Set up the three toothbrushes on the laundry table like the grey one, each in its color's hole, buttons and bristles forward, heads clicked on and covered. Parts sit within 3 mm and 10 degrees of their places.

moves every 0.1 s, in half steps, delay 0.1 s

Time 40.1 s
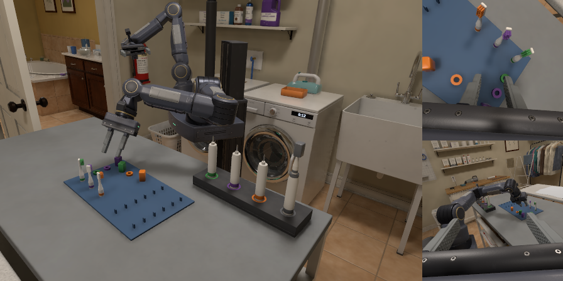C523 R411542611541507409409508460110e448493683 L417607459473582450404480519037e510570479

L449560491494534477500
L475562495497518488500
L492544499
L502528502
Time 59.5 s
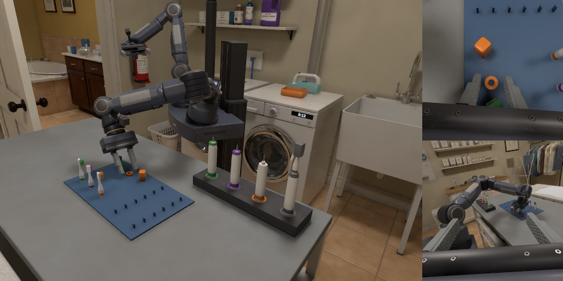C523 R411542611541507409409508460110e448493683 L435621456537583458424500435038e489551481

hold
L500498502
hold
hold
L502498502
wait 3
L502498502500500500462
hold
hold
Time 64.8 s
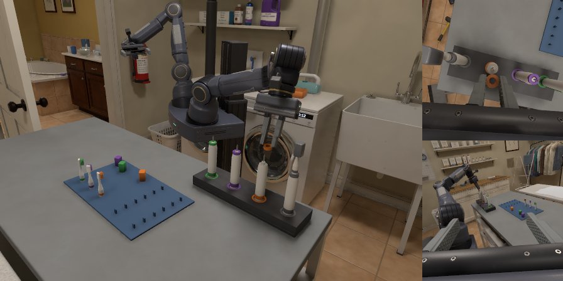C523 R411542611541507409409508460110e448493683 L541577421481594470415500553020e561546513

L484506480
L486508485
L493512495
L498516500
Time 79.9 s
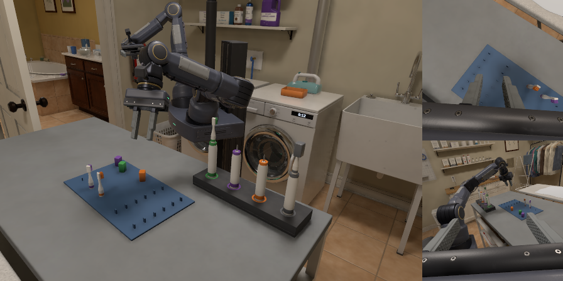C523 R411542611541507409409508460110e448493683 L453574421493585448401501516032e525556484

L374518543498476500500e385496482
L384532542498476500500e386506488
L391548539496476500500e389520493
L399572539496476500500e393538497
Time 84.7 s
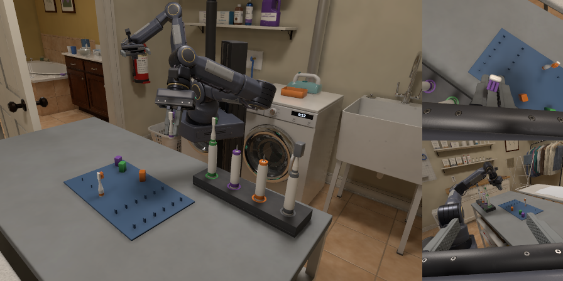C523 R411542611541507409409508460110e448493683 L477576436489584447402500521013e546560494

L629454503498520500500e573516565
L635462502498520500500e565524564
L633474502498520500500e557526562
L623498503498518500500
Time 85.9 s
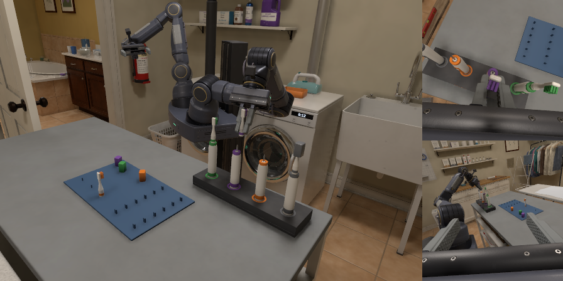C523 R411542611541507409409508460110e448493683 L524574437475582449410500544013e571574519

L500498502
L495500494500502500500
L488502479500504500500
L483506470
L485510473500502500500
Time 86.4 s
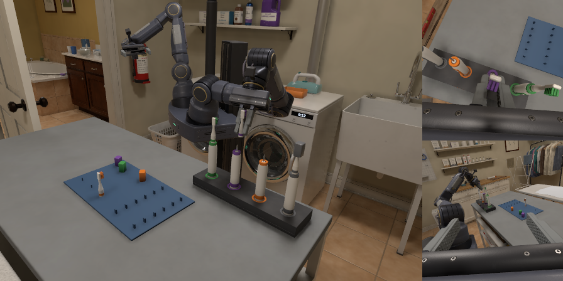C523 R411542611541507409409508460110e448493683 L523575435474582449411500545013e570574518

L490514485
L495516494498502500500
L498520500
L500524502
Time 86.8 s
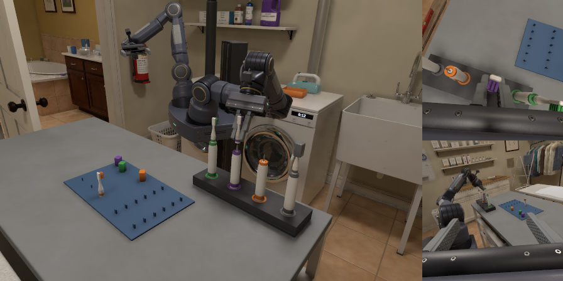C523 R411542611541507409409508460110e448493683 L521578431474582450411500546013e568575515

L500528502502500498500
L500532502504500498500
L500540504506500497500
L500544502506500497500
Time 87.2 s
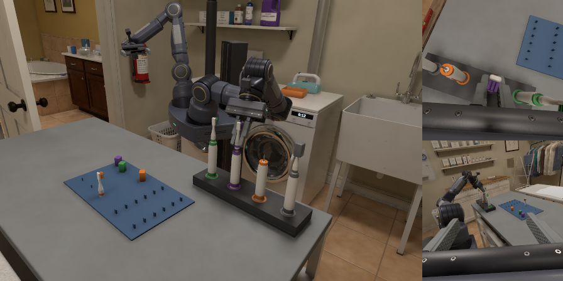C523 R411542611541507409409508460110e448493683 L521582431474583450412501547013e568578516

L502548502
hold
L502528498506500499500
L502510496504498500500e495508494
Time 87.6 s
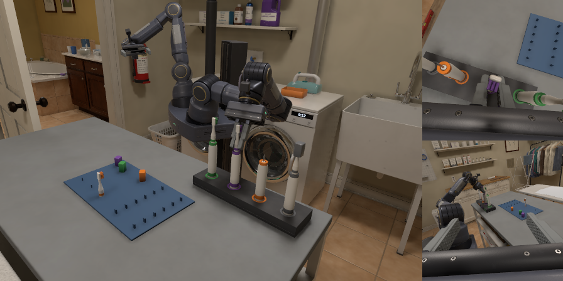C523 R411542612541507409409508460110e448493683 L521584432474582449412502547013e569579517

L502500496504498502500e495500492
L500498498
L500498500500500500500
hold
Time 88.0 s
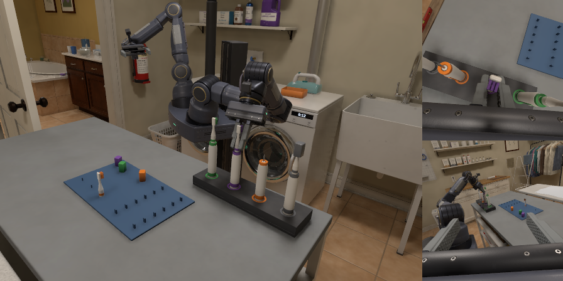C523 R411542611541507409409508460110e448493683 L521584431474583450411500546013e568579517

hold
L500498502500500500516
hold
hold
hold
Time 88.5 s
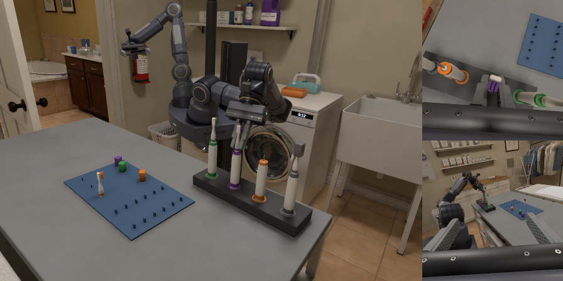C523 R411542611541507409409508460110e448493683 L521584431474583450411500546013e569579517

hold
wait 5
L498500502
hold
hold
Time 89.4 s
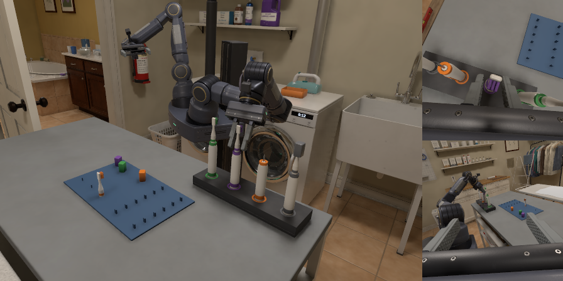C523 R411542611541507409409508460110e448493683 L521584431474582450411500546029e569579517

hold
L505478514500500500503
L513454529
L521424544e514466519
L522410552e509466511
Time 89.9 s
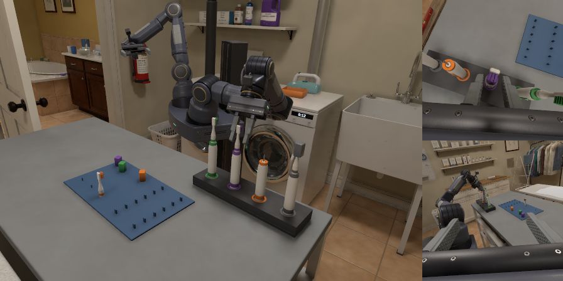C523 R411542611541507409409508460110e448493683 L522579434474582450411500546032e569577518

L496408543498498500500e498458496
L462418526500496500500e486450479
L416448505500496500500e469454457
L384480488
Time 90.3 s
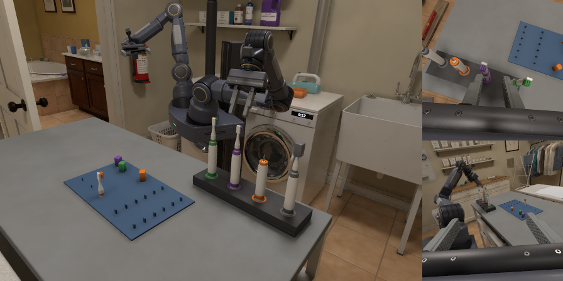C523 R411542611541507409409508460110e448493683 L519561442475582449410500545032e569568517

L367498480500498500500
L365502478498496500500
L367504480498496500500
L363506480e423474436
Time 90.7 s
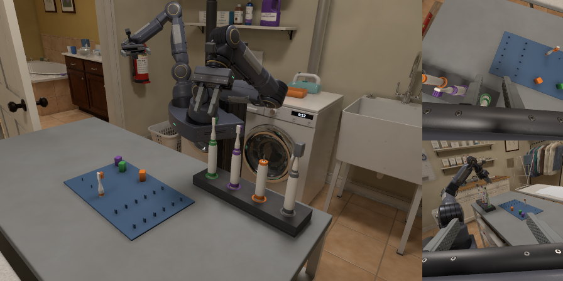C523 R411542611541507409409508460110e448493683 L493561437476582448409501542032e559561505

L369506479500496502500e417480438
L367508480498496502500
L367514480
L371522481498498500500
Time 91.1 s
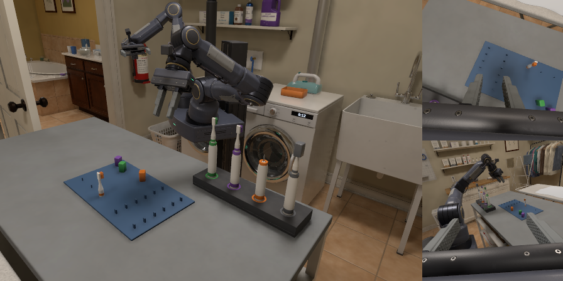C523 R411542611541507409409508460110e448493683 L465563433477582447408500540032e542556492

L375536481498496500500e401502456
L379548480e401518460
L390570483500498502500
L402586486500496502500
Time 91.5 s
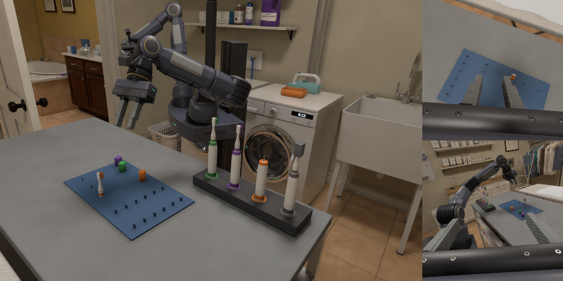C523 R411542611541507409409508460110e448493683 L440571428478581446408501538032e522555483

L420604488
L439614490498498500500
L459628492498498500500e475576491
L474628497498498502500
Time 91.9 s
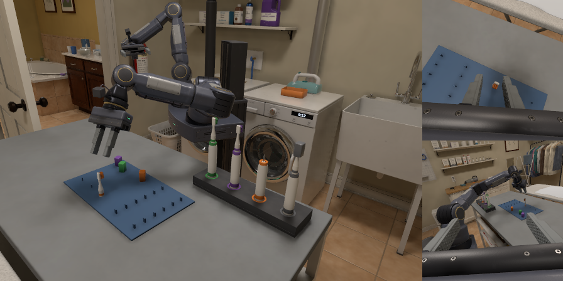C523 R411542611541507409409508460110e448493683 L424593425480581445407501536032e509564479

L488620501
L496604502
L502574502
L502552502
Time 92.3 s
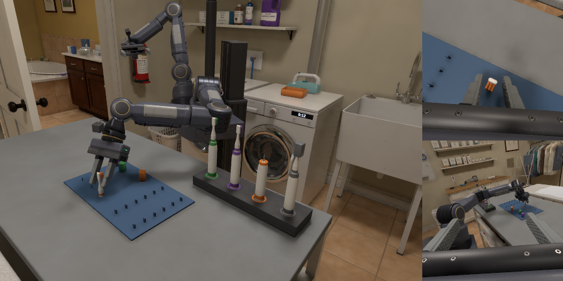C523 R411542611541507409409508460110e448493683 L421616425479581445406500535032e508577479

L502524502
hold
hold
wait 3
L502496502
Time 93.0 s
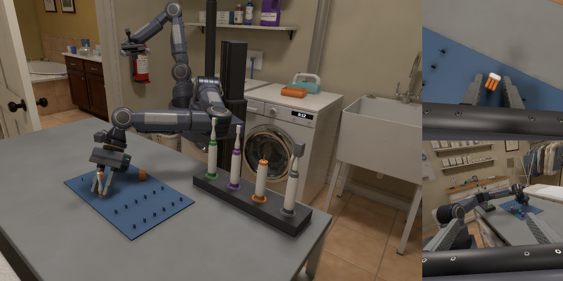C523 R411542611541507409409508460110e448493683 L421621425479581445406500535032e509581479

hold
hold
hold
L500496502500498500468
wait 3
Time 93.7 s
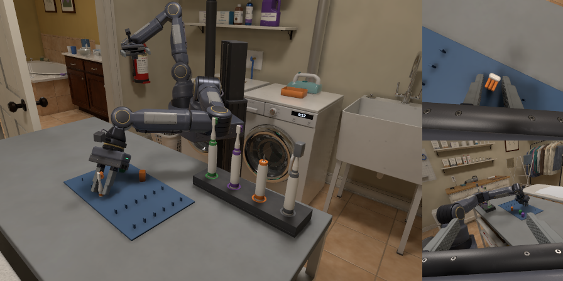C523 R411542611541507409409508460110e448493683 L421621425480581445406500534022e508580479

hold
hold
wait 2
L502474502e502494500
L506448501e500480498
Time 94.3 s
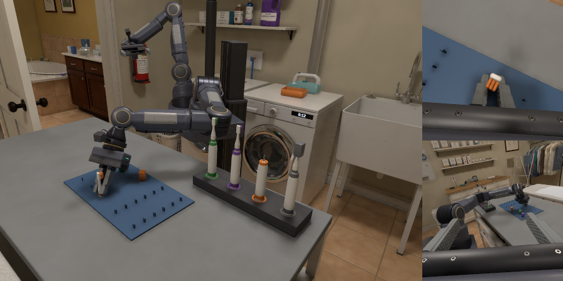C523 R411542611541507409409508460110e448493683 L421621425480581445406500534013e508580479

L526422501e518466500
L550410501
L578408500
L597414500
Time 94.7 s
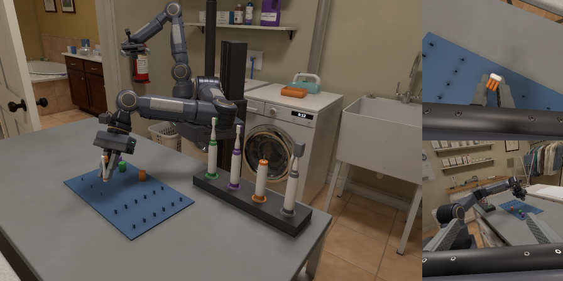C523 R411542611541507409409508460110e448493683 L428605425479581445406500535013e512574479

L612422498e589462527
L614432498e586474531
L618438498e586480537
L618440498
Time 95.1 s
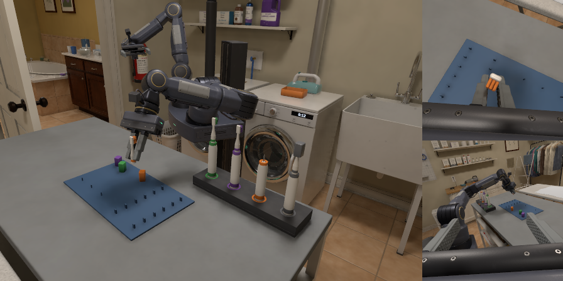C523 R411542611541507409409508460110e448493683 L451590424479581445406500535013e530566484

L621446500
L623446499
L627448499e570490551
L624452497e561496550
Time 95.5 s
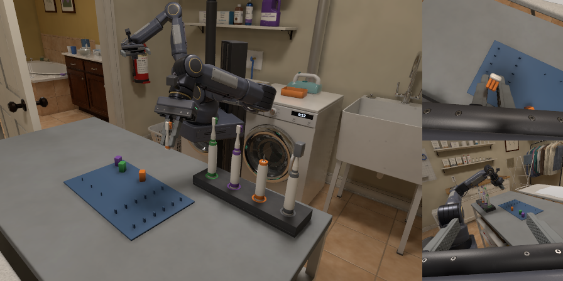C523 R411542611541507409409508460110e448493683 L476579424479581445406500535013e546562494

L626454497e555498549
L627456499e551498549
L627462499
L631468498
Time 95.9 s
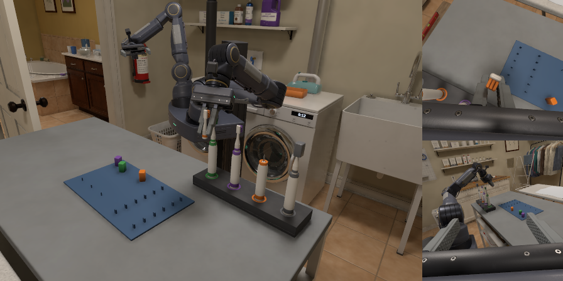C523 R411542611541507409409508460110e448493683 L501570423479581445406500535013e558561504

L632476496500498500500
L628488497
L616508498
L600526500
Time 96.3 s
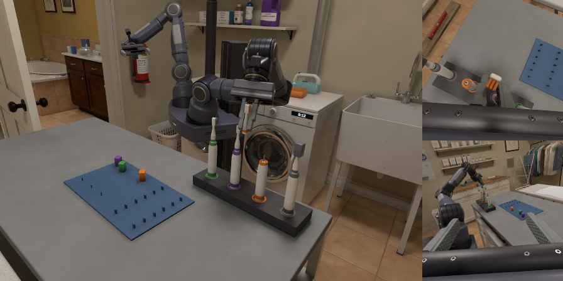C523 R411542611541507409409508460110e448493683 L527566422479581445406499534013e566561513

L568538501500498498500e516534518
L536538500
L512524501
hold
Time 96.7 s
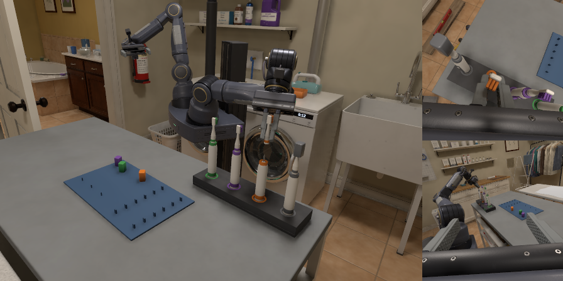C523 R411542611541507409409508460110e448494683 L540574422480581445406500533013e569567518

hold
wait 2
L498500502
hold
L498500502
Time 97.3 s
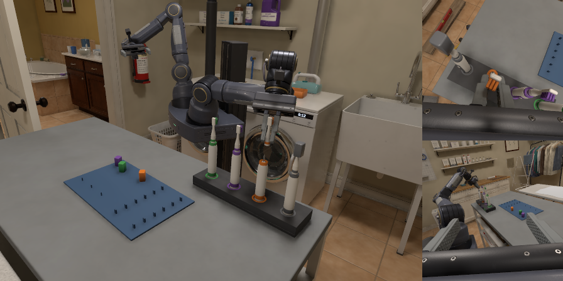C523 R411542611541507409409508460110e448494683 L540574422480581445406500533013e570568518

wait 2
L493502487
L487504471
L487508469
L490510477
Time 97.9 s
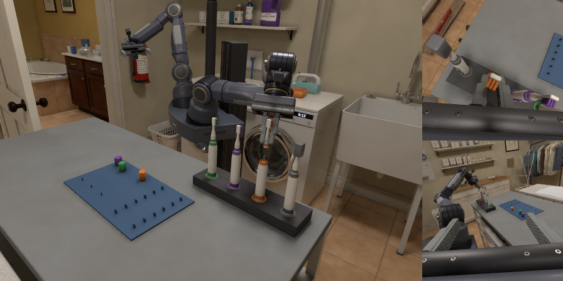C523 R411542611541507409409508460110e448494683 L539575419480581445406500533013e568568516

L495514488
L498518496
L500520502
L500524504
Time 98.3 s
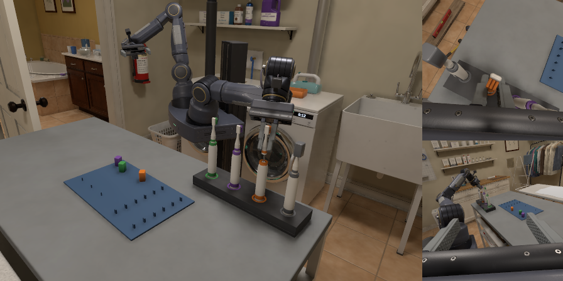C523 R411542611541507409409508460110e448494683 L537578416480581445406500533013e567569514

L500530504502500500500
L500536504504500500500
L500542502506500499500
L502548502508500497500
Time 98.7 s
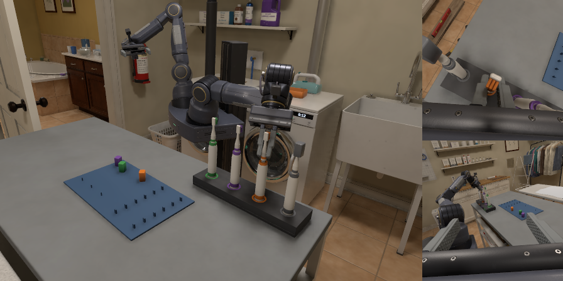C523 R411542611541507409409508460110e448493683 L537583416480581445406500533013e568572515

L500542502
L502540500508500499500
L502522496506500501500
L502506496504500502500
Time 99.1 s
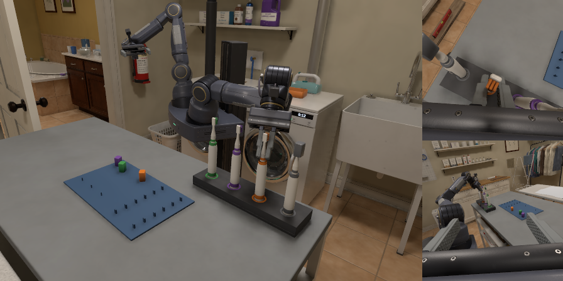C523 R411542612541507409409508460110e448493683 L537584417481580444406501534013e568573516

L500502496502500502500
hold
hold
hold
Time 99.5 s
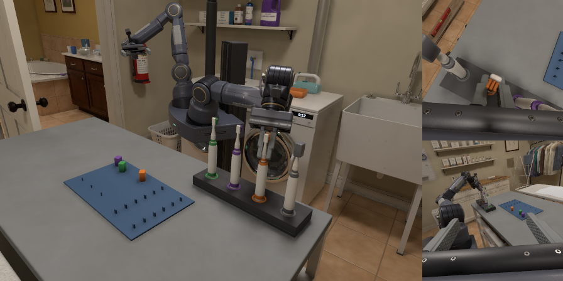C523 R411542611541507409409508460110e448494683 L538584416480581445406500533013e568572515

L498500500500500500516
hold
hold
hold
hold
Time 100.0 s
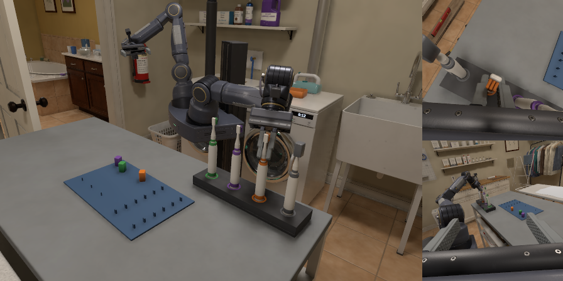C523 R411542611541507409409508460110e448494683 L537584416480581445406500533013e568572515

L500500502
hold
hold
hold
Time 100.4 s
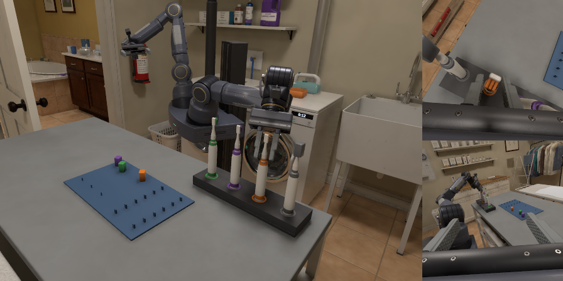C523 R411542611541507409409508460110e448494683 L538584416480581445406500533029e568572515

L504476516500500500509
L509452531e510480515
L515422551e512474521
L514406559e507474513
L504386558502498500500e496458498
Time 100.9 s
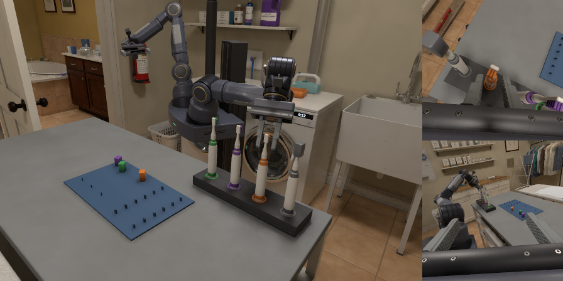C523 R411542611541507409409508460110e448493683 L539576421480581445406500533036e570569518

L483380552e489444493
L439412549e487452489
L399452549502498500500e484470484
L374490547
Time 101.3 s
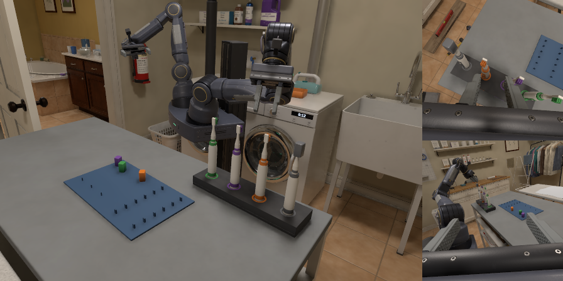C523 R411542611541507409409508460110e448493683 L536555432481581445405499532038e568560517

L368508548
L370520548502500500500
L368526548502500500500
L368532548502498500500
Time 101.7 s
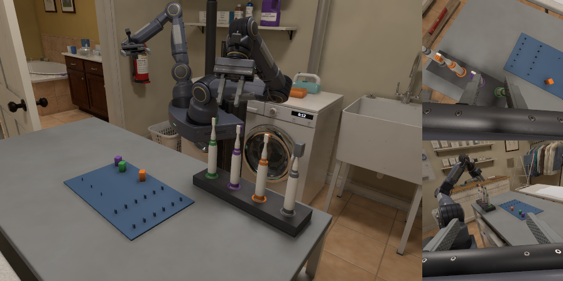C523 R411542611541507409409508460110e448493683 L510555441482582446405500531038e565558513

L370532548502498500500
L370534548
L374534545502500500500e438476448
L376536545e430476447
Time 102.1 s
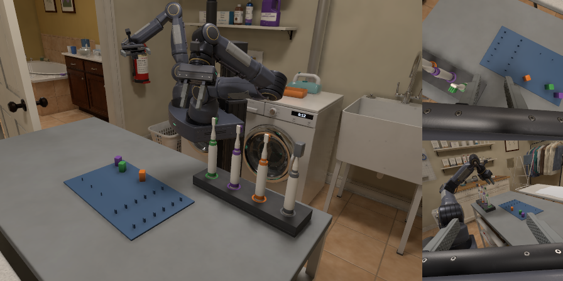C523 R411542611541507409409508460110e448493683 L483562450483583446405500530038e556553505

L376536545502500500500e420474446
L374544547
L378550545502498502500
L384558544502498502500
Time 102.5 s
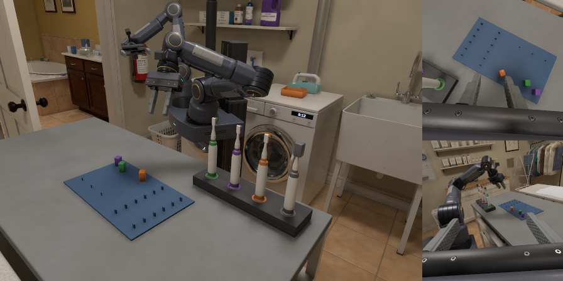C523 R411542611541507409409508460110e448493683 L458570459484583447405501530038e540548494

L388566542e395498459
L395578539502500500500e395514461
L403590536e398534462
L421604530502498500500
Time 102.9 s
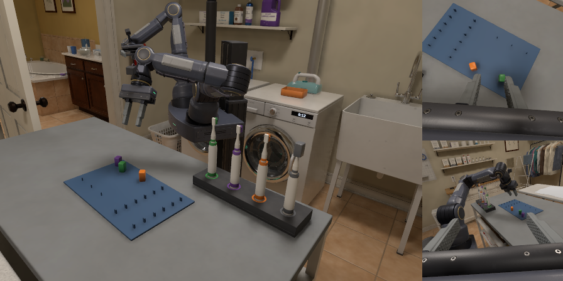C523 R411542611541507409409508460110e448493683 L435584467485584448404500529038e520546485

L440614524
L461616516e456564480
L481602510e476564486
L494580505
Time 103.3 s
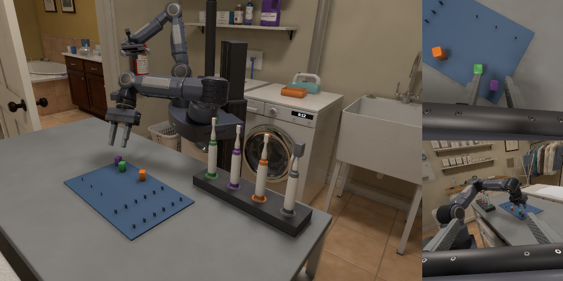C523 R410542611541507409409508460110e448493683 L421607472486584448404501527038e504556480

L500554504
L502524502
hold
hold
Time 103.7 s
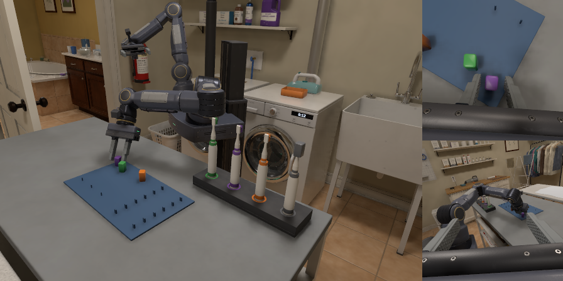C523 R411542611541507409409508460110e448493683 L420619473485584448404500528038e503564479

L502498502
hold
hold
L502498502
L504498502
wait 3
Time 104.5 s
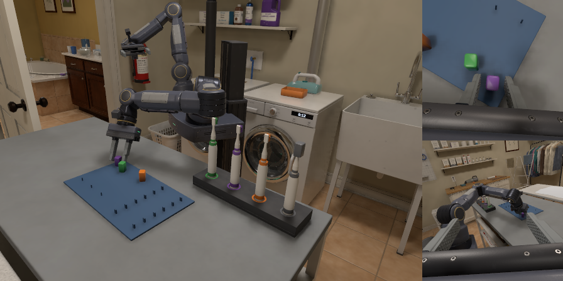C523 R411542611541507409409508460110e448493683 L420620473485584449404500528038e503564479

L500498500500500500479
hold
L502498502
hold
hold
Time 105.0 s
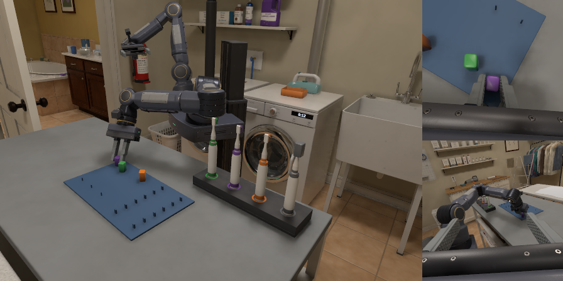C523 R411542611541507409409508460110e448493683 L420619472485585449404500528019e503564479

hold
hold
hold
L502474500
L508446497
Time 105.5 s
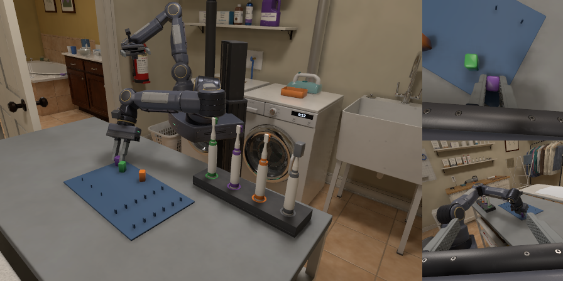C523 R411542611541507409409508460110e448493683 L420619472485585449404500528020e503564479

L532422483500504500500e547460509
L559416466502508500500e580458518
L581420449502512500500e612460529
L594426440500514500500e619472538
